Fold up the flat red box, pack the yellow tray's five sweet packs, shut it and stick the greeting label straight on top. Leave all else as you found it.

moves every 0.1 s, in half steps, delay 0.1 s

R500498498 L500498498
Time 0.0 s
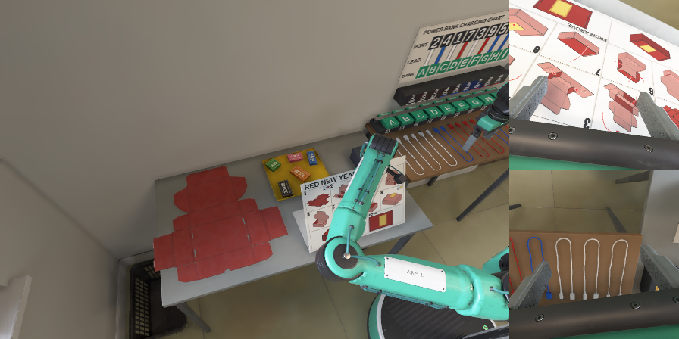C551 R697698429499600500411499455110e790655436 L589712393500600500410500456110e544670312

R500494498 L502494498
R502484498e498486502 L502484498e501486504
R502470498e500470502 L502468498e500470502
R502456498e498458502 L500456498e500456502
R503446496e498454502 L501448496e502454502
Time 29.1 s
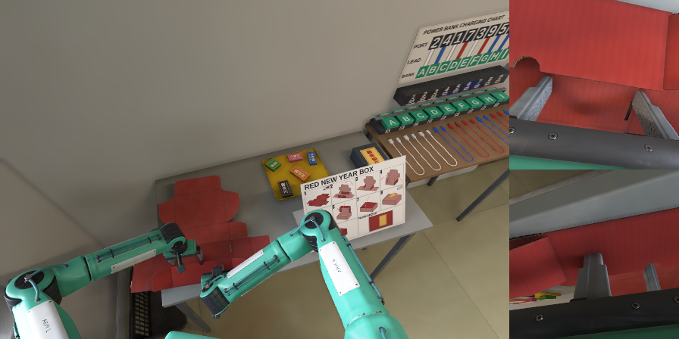C551 R454760343492574567401500489000e538688341 L421767353501600501401501487097e354675299

L492472513503502495460
L486446537508500489460
L477430560513500482474
L470428578519502477484
L461436595526504474500e478478477
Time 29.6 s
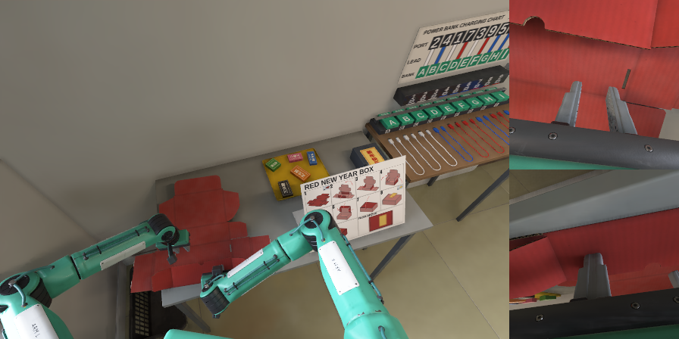C551 R454760343492574567401500489000e538688341 L416754365513599509402514489020e349671294

L454446607530506473489e485490482
L451452611534508474500e489504483
L451454613536508472492e496516490
L449456613536508472500
L449460613534508474500
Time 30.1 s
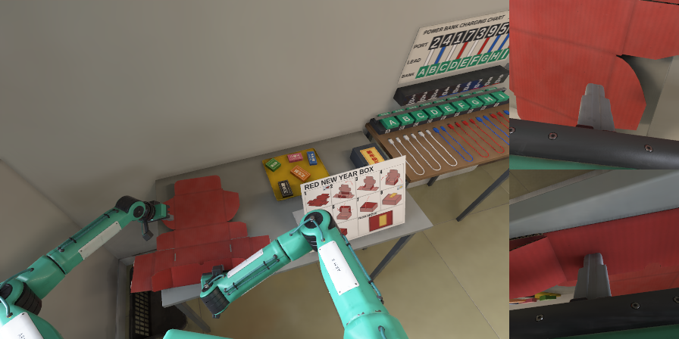C551 R454760343493574567401500489000e538688341 L403740394538586535408539504000e347672291

L458482606531508479500
L469506598526508484500
L480528590519506491500
L489540581515504494500
L505550560510502496500e571538551
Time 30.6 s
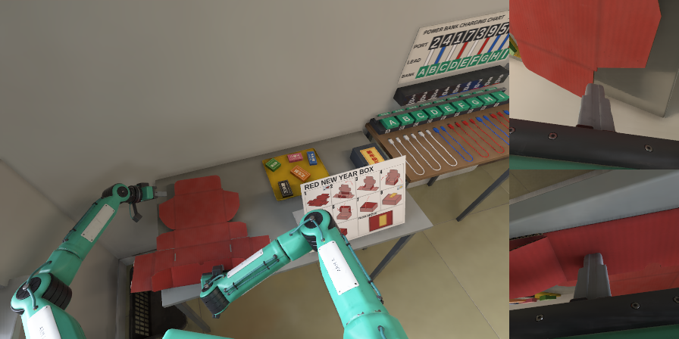C551 R454760343492574567401500489000e538688341 L395742420552570549415549519000e359684302

L518554538506500497500e562530543
L530552522
L536550512
L537534506
L535516501498500500500
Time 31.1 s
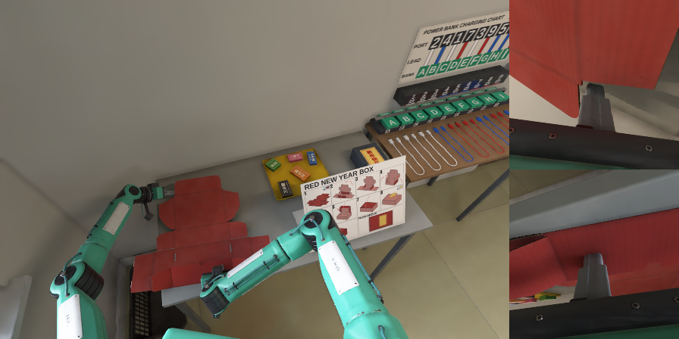C551 R454760343492574567401500489000e538687341 L402755426553568550416550520000e371691308

L526484496493502497500
L518456489491504493500
L517432477489504492500
L511416468484504490500
L509404456482504489500e455448485
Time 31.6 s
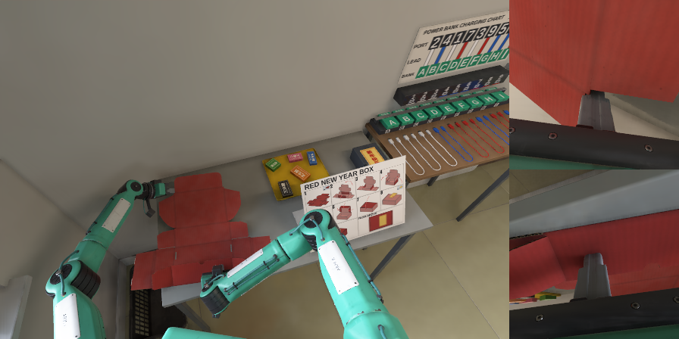C551 R454760343493574567401500489000e538687341 L406743422558569543419556517000e366685307

L511398442480504489500
L513398427478502491500
L515404417479502493500
L515412404481502495500
L518420394483500495500e444460442
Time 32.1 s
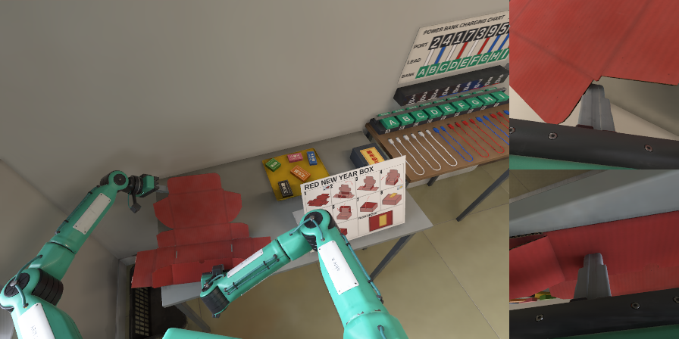C551 R454760344493573567401500489000e538688341 L408718403563572529423564508000e350672296

L518434386487500496500e445464432
L519448379491502497500e448468425
L521462375e450476417
L520472373e456480414
L520490371e462484411
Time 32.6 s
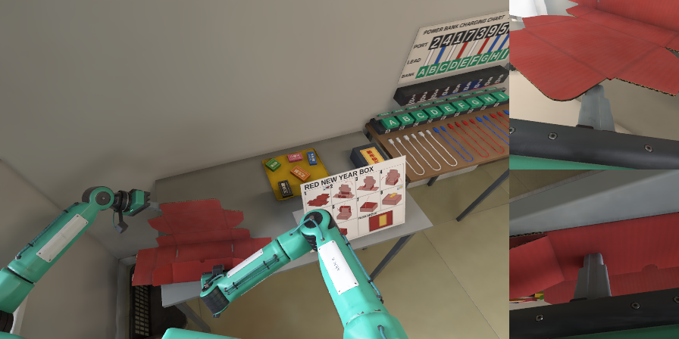C551 R454760344493573568401500489000e538687341 L413706371564573525424565504000e336664274

L520502373
L521516379
L519522390
L515530402
L513532417
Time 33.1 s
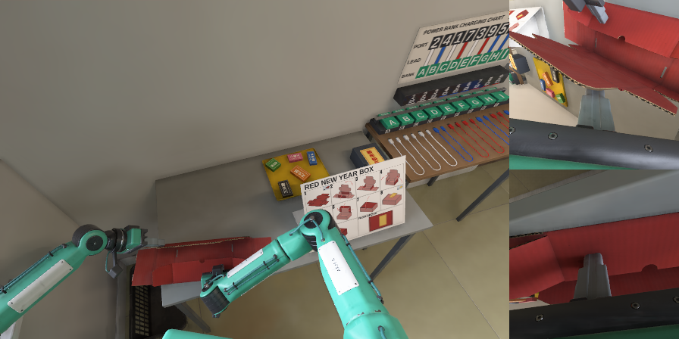C551 R454761344493573568401500489000e538687341 L417710341564573525424565504000e329661251

L510528438
L508518460
L503502493
L496486527
L492472562
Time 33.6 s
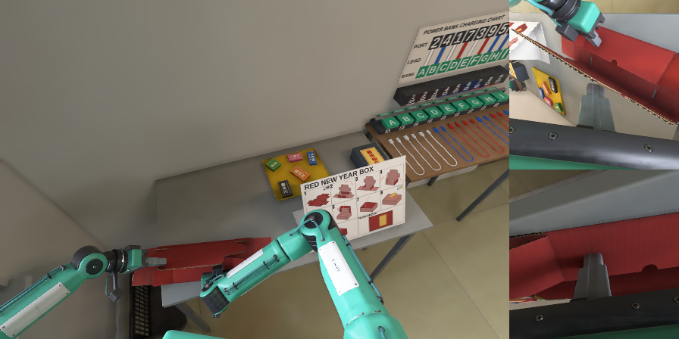C551 R454761344493573568401500489000e538687341 L418713335564573524424565504000e328660247

L489464585e510506565
L489466599e517506580
L487472607e522510586
L487482609e526514585
L485492612e530512584
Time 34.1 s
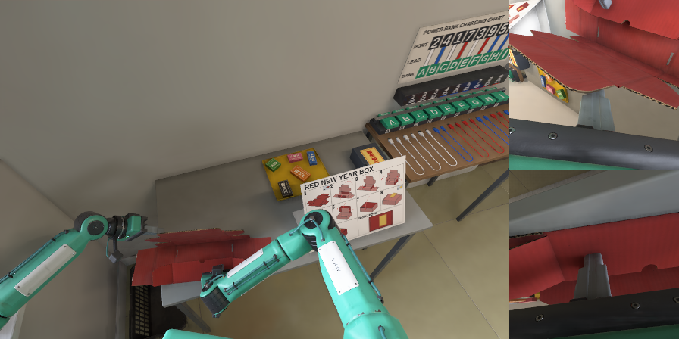C551 R454761344493573567401500489000e538687341 L414706361564573524425566504000e333663266

R504508499 L487504609
R506500499498498500500 L487514609
R509488491502496500500 L486524605
R512476476506496501500 L489526595
R515474451506498501500e492496499 L493520572
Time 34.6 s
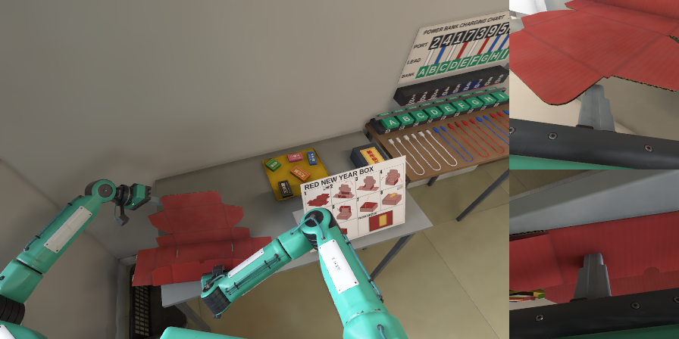C551 R455758342491572568401500487000e539687342 L410710389565572523425566504000e344668288

R514474435504498499510e486498498 L495512547
R517466441493490497509e505484507 L497506521
R522458462481478495516
R530450495472466492500
R538446522472456490509
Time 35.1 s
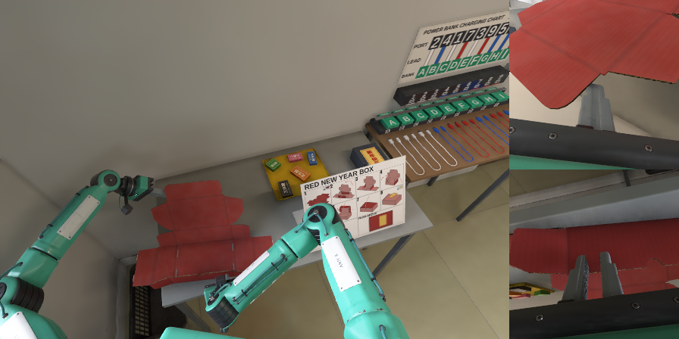C551 R460748331484579559404501472016e546679345 L409712396565572524425566504000e347669293

R547456541476446490500e616404518
R553472552482442491508e616408506
R558484558486440490500e609414495
R560490559488438490508e599414488
R560490561489438492500
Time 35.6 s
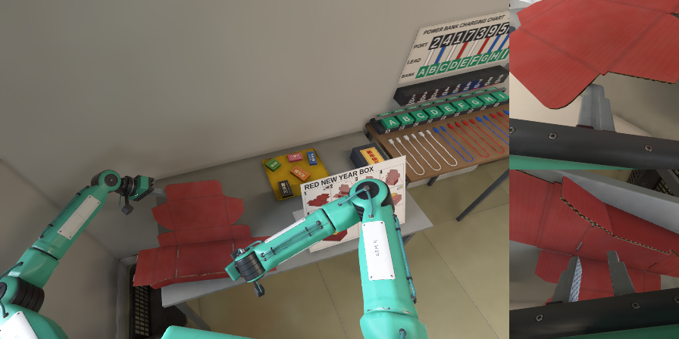C551 R474742345468589533431502427040e574655346 L409712396564573524425566504000e347669293

R560492561491440491505
R551498565493442491500
R537508567495444493506
R520520572497448496500
R508532574500450498503
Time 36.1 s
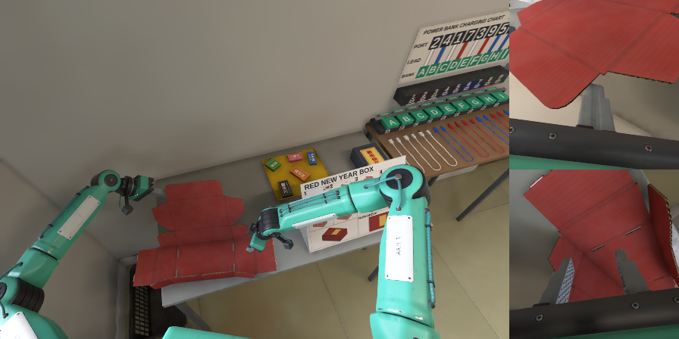C551 R485743363464593509477500403051e583643343 L409712396564573524425566504000e347669293

R502536575500452498500
R501536569500456498500
R500526553500466498500
R501518532502476500500
R501506516502488500500e488514502
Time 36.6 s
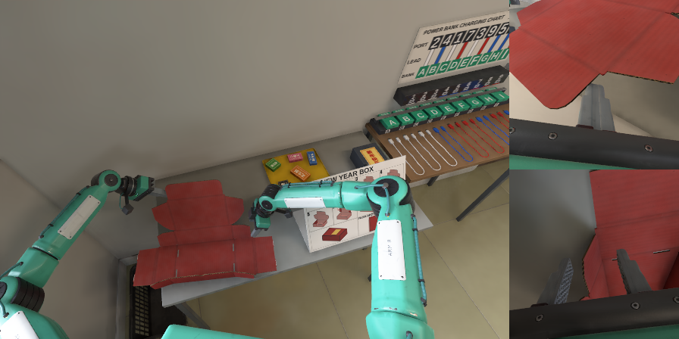C551 R485751379464593495511499401054e579657344 L409712396564573524425566504000e347669293

R503502504502496500500
hold
hold
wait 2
R501496496
hold
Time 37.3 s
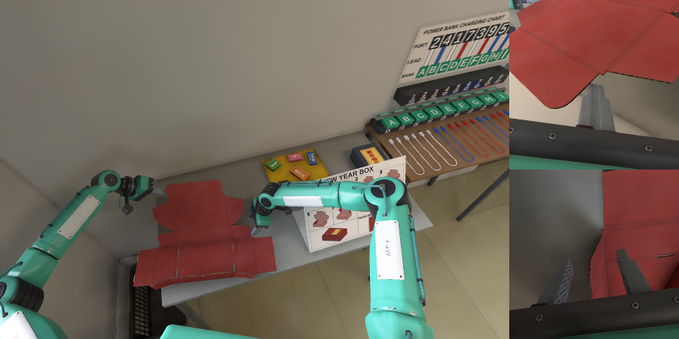C551 R485752380464593495513500401054e578656345 L409712396564573524425566504000e347668293

hold
hold
R500506498498500502500 L501500508500502500500
R495514497497502507500 L501502516500504500500
R491528495496504513500 L504504524500506500500
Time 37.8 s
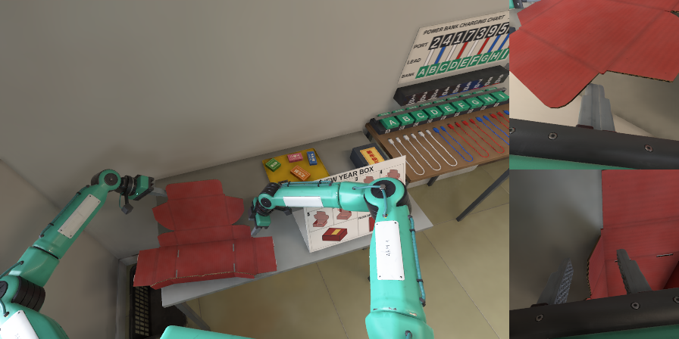C551 R484753379463593494513499401054e579658344 L409713398565573523425566505000e349669295

R487536496497506517500 L506504525500508500500
R485542494497506517500 L515502516
R485542494497506517500 L523496504
R487534494496504513500e493546495 L522494497
R491526493 L519494493e503492508
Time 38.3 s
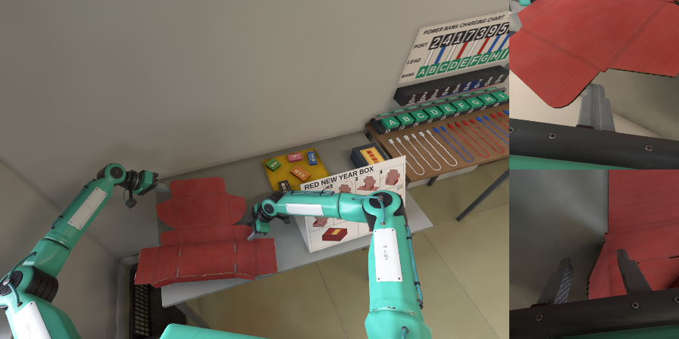C551 R480764379450586493508496400054e580671342 L413713402566572521425566508000e352670299

R493516495501502504500 L512492486e498492500
R497510496500502502479 L506488475
R499502496 L503482457
R501502494502500500466 L507476442
R503502491 L508474434
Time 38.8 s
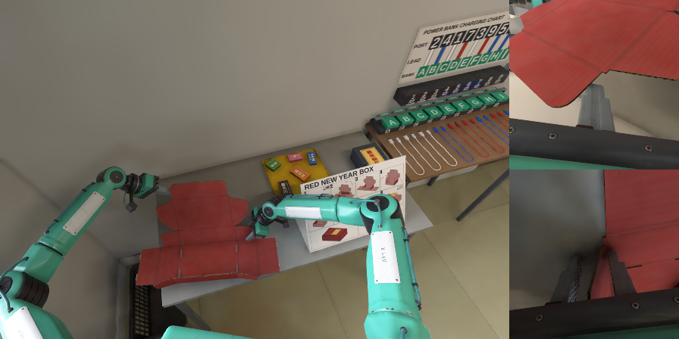C551 R479766377449586493507496400014e579673342 L414710393566573521425566508000e347668293

R502502489500500500485 L507476432
R504502485 L507478430
R504502485 L508482434e473486458
R504502485 L506486448
R502502488 L505490465
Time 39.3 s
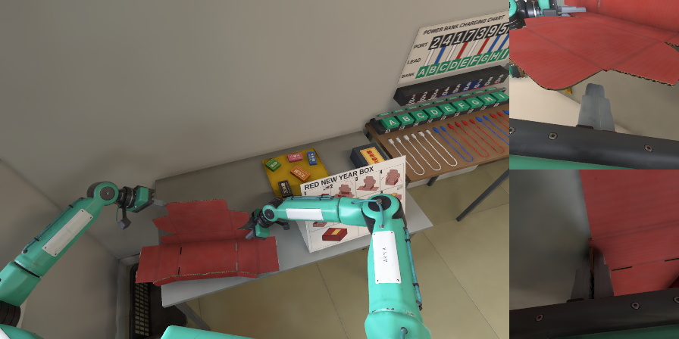C551 R479765375448585493507496400002e580672342 L416705377565573521425565508000e339664281

R502500488502508500500 L505496483
R502498486502518498500
R499498482500532498500 L504498497
R499496480500540498500e474436516
R497494478499544496500e468442515
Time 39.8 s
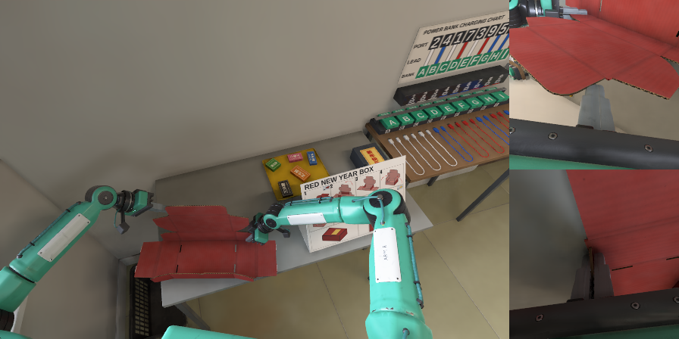C551 R479765372449586504486497401002e579663344 L416705375566573521425566508000e338664279

R497494478499542496500e483478507
R494498477498540498500e511528494
R494500477500546500500e526564486
R491496479500554500500e521576482
R487496480502556500500e504572485
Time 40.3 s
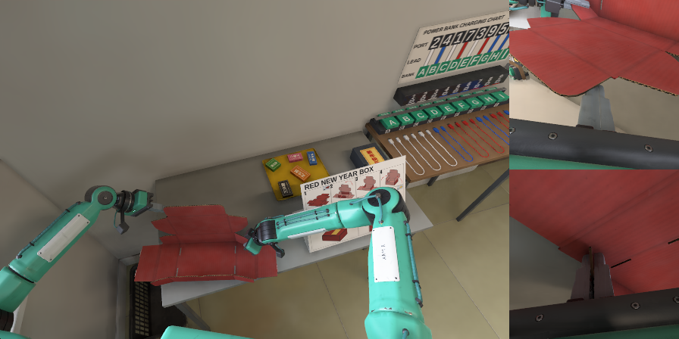C551 R477765366457587524447497415002e581670342 L416705375566573521425566508000e338665279

R483496480502556500500e484562490 L500498498
R483498482502558500500e471554495
R481498485502558498500
R479498485500556498500
R479500485500556498500
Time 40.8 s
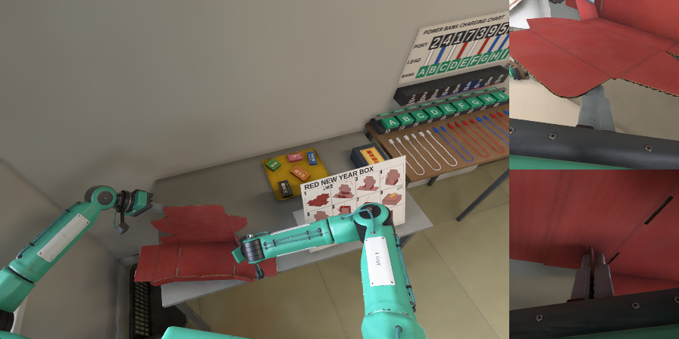C551 R472764362476587542412498453002e573684341 L416705375566573521425566508000e338665279

R478500489502556498500e435536498
R478500491502554498500e431528499
R479500493502550498500
R481502495502544498500
R487508496500530498500
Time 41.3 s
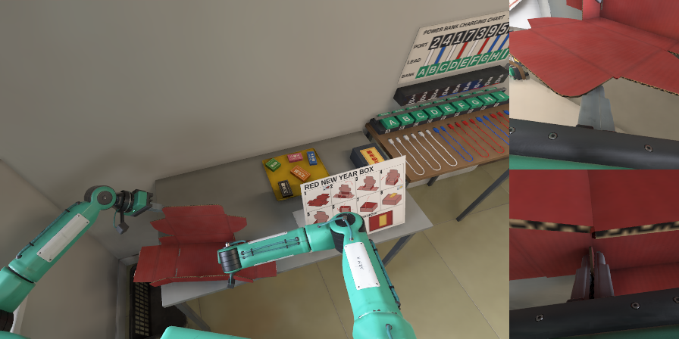C551 R466765360500587549400500500002e557693340 L416705375566573521425566508000e338664279

R493514497500514498500
R497518496
R499520496
R501520496
hold
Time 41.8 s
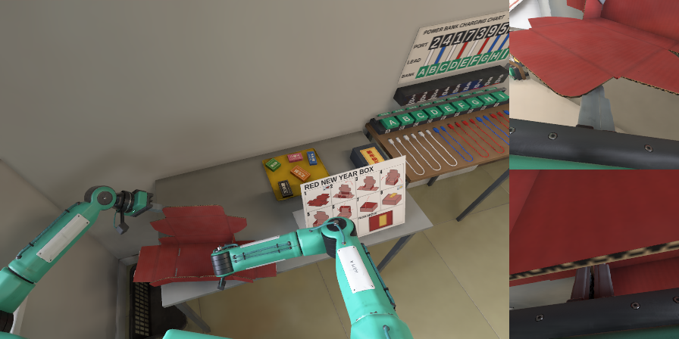C551 R465765360504585552400500508002e553695339 L416705374566573521425566508000e338664279

hold
L487508506498496498500
L465520512497492496500
L442540517497488492500
L428560518498488488500
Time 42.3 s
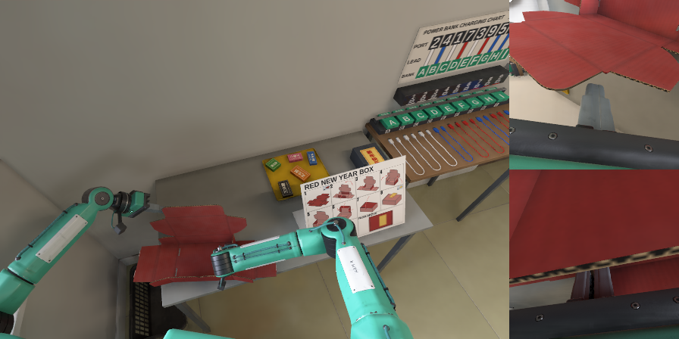C551 R465765360504586552400500508002e553695339 L409709377567571523427568503000e338667278

L427582512500490486500
R502518498 L436594506504492487500e499536480
L450600502506492489500
L463602498507492491500
L489604494507490491500
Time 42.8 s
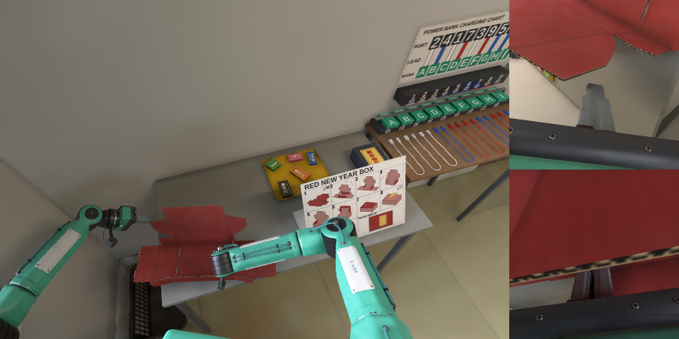C551 R465765360504586552400500508002e553695339 L393734379573562530435576500000e338677273

L511602490509490493500
L524590484508490497500
L526572476506492501500e506530485
L522546458508490511500e489500467
L515526443511488518500e474474453
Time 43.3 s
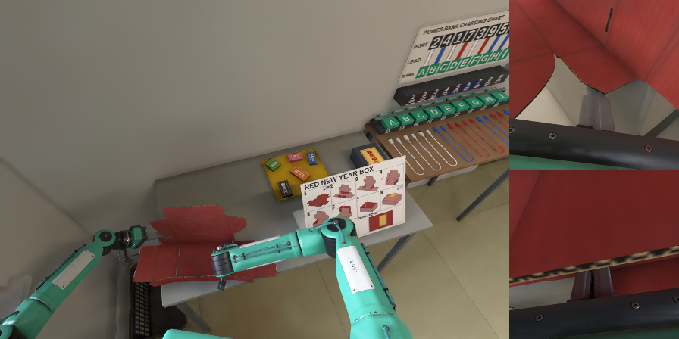C551 R465765360504586552400500508002e553695339 L398755373570559541436577499000e339686267

L519512440512488526500
L524508450511490529500
L526498459511490529500
L526498470508492525500
R502518498492498499500 L527496479507496519500
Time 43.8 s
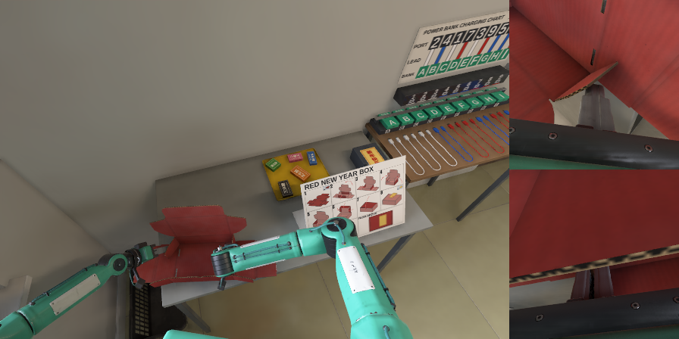C551 R465765360504586551400500507002e553695339 L403757361550569553419559499000e333674262

L528498485505498517500
L528498485505498517500e502510502
L526498488507496517500e506524497
L536498494507496521500
L554500506511494529500
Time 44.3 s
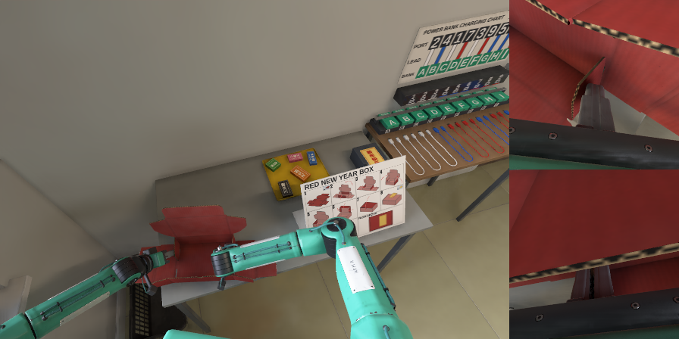C551 R465765360504586551400500508002e553695339 L410757358536573558411545500000e334678262

L560498521510494527500
L556498532507496519500
L542498536504500512500
L530498534
L514498522
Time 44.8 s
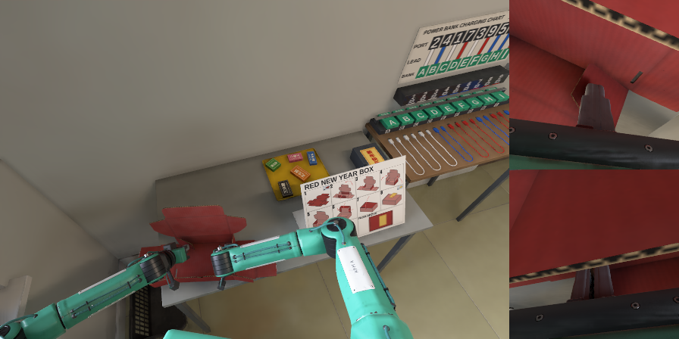C551 R465765360504586551400500508002e553695339 L422757365523574563405531499000e342688272

L503496506
L487494484498500498500
L470492464493502497500
L448494456485504496500
L433494462477508494500
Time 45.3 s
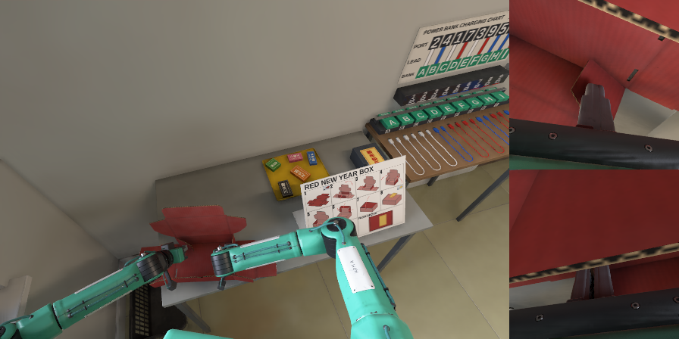C551 R465765360504586551400500508002e553695339 L417756360526577559405532499000e338683268

L431484460468512493500
L441466449459514498500
L456452428454514503500
L469446410452516506500e484448476
L481460396455516507500
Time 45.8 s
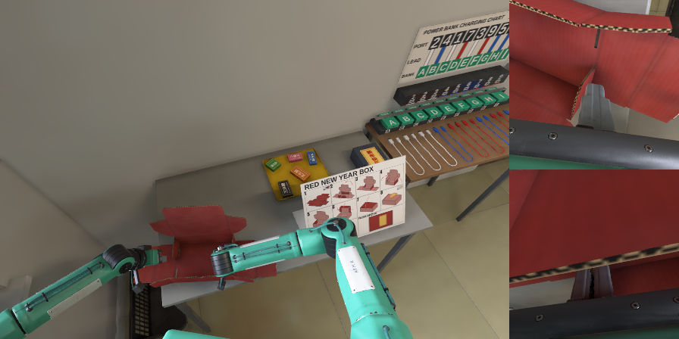C551 R465765360504586551400500508002e553695339 L402747344531592525405532499000e331667260

L493480390461514508500
L501512403469510507500
L502542435480506503500
L501564469488504502500
L499572494
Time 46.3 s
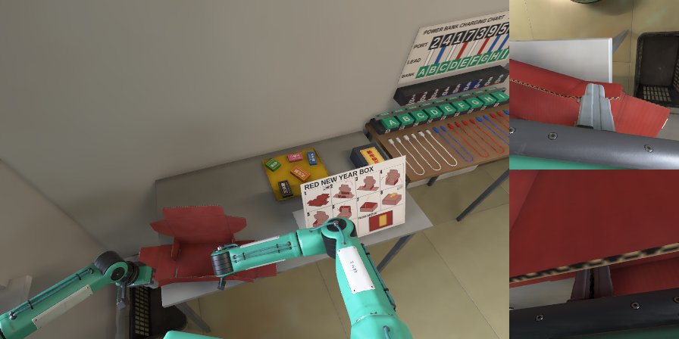C551 R465765360504586551400500508002e553695339 L401752324528596501404528499000e330666256

L495560519
L489536544
L492512562e516510548
L507500568
L526494565
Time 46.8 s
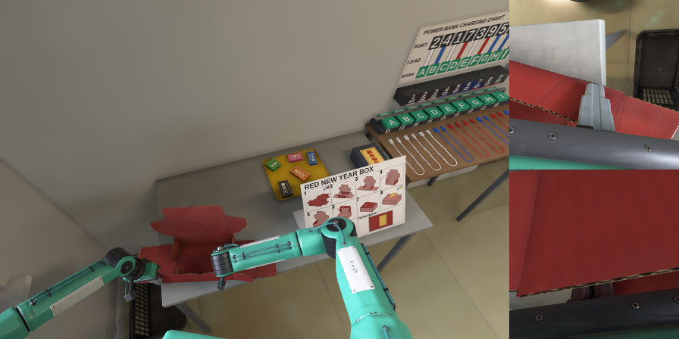C551 R465765360504586551400500508002e553695339 L400761335528596500404528499000e334671266

L547494555
L563494537
L570496517
L568500497
L562504480e514508524
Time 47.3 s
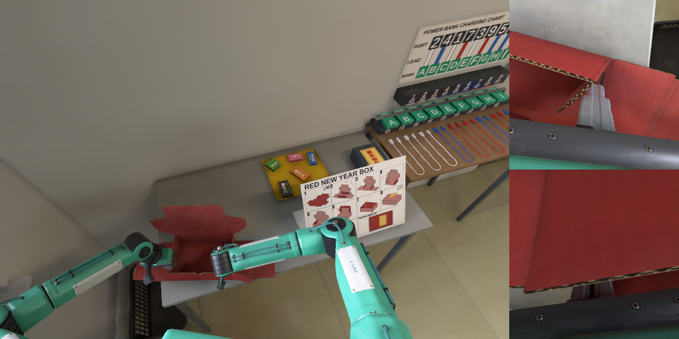C551 R465765360504586551400500508002e553695339 L415760343527596500404527499000e340675279

L550504468
L535502468
L520502474
L508500487
L493498505500500498500
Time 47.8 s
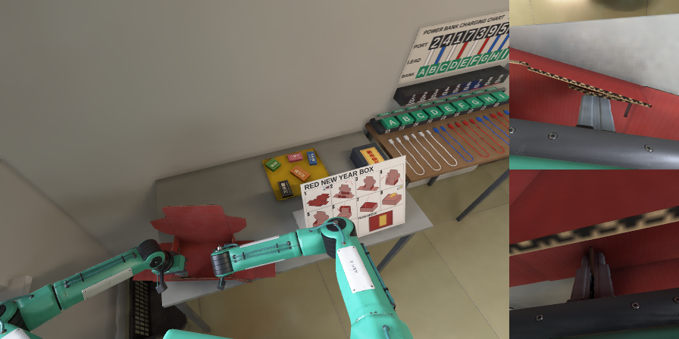C551 R465765360504586551400500508002e553695339 L423761337528596500404528499000e341676280

L474496526501500496500
L453490536505498491500
L438482530510496484500
L436478518512496484500
L448480506510496486500
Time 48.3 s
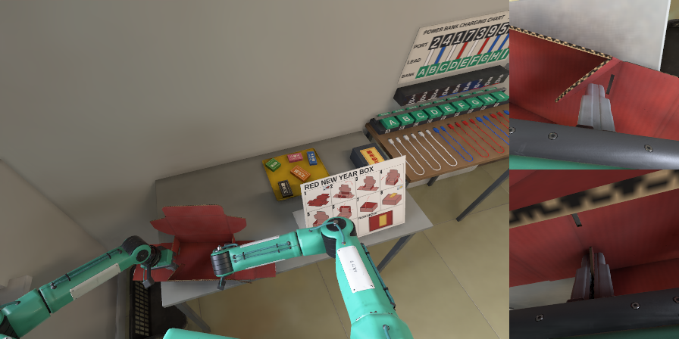C551 R465765360504586551400500508002e553695339 L410758344537593506407537499000e336674271

L472486500507498491500
L488494500
hold
L502498500
hold
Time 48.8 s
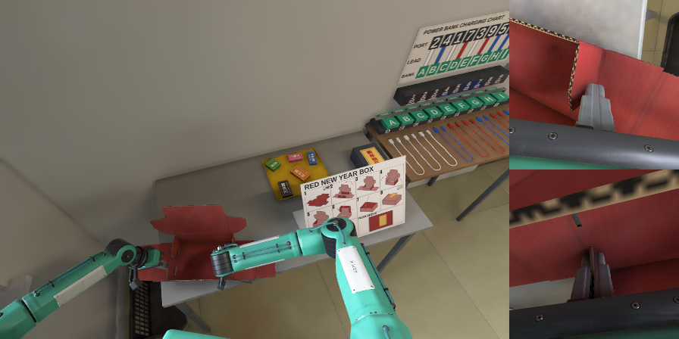C551 R465765360504586551400500508002e553695339 L406756344541591509409541499000e335672267

hold
L493496483501500504500
L488492461501500508500
L486490437504500512500
L492490422504500514500
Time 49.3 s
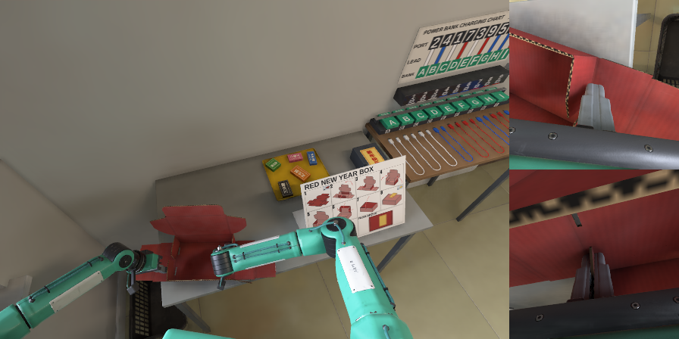C551 R465765360504586551400500508002e553695339 L404755336536593511407536500000e332670261

L506490420504500512500
L524492431504500510500
L546494458503500508500e501498506
L561496486
L553496512500500502500
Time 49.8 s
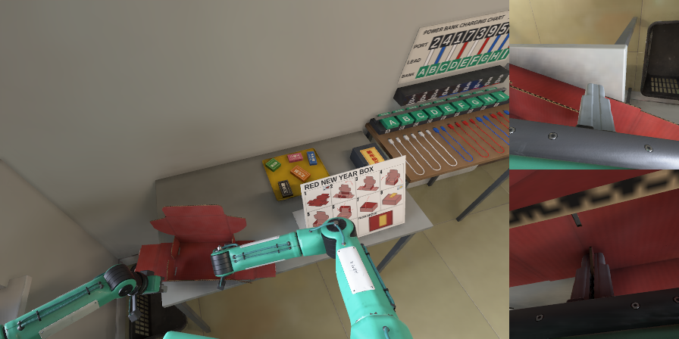C551 R465765360504586551400500508002e553695339 L411753322528595514404528501000e331668257

L534498523
L517498532
L509498533
L506498527
L505500517
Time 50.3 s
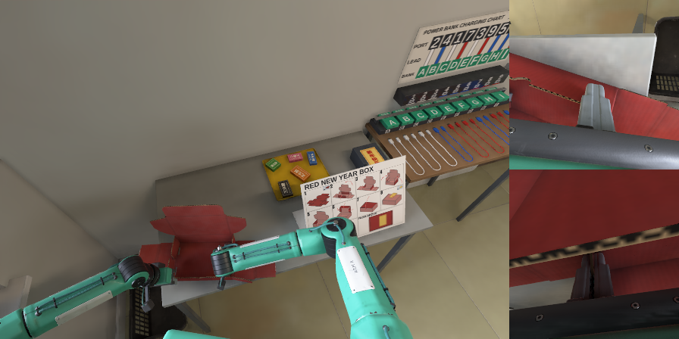C551 R465765360504586551400500508002e553695339 L416753330528595514404528501000e334671265

L501500506
L497500494
L491498479
L479500471
L458502476503498495500
